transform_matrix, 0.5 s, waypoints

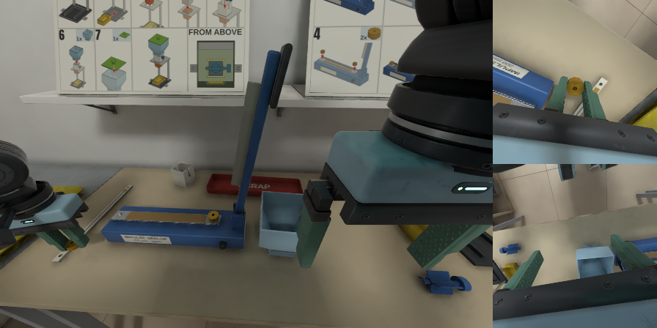R 345 -119 988, 0 0 -100, 0 100 0, 110. L 466 386 806, 2 -1 -100, -21 98 -1, 25. Base. Camera 255 0 1153, 84 0 -54, 0 -100 0
right matrix: -1.000 0.000 0.001 0.345 0.000 1.000 0.000 -0.119 -0.001 0.000 -1.000 0.988; gripper: 0.110
left matrix: -0.977 -0.212 0.021 0.466 -0.213 0.977 -0.009 0.386 -0.019 -0.013 -1.000 0.806; gripper: 0.025
base: 0.000 0.000 0.000

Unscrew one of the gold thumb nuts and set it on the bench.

right matrix: -1.000 0.000 0.000 0.346 0.000 1.000 -0.001 -0.120 0.000 -0.001 -1.000 0.988
left matrix: -0.998 0.053 0.013 0.456 0.053 0.999 0.002 0.393 -0.013 0.003 -1.000 0.763; gripper: 0.000
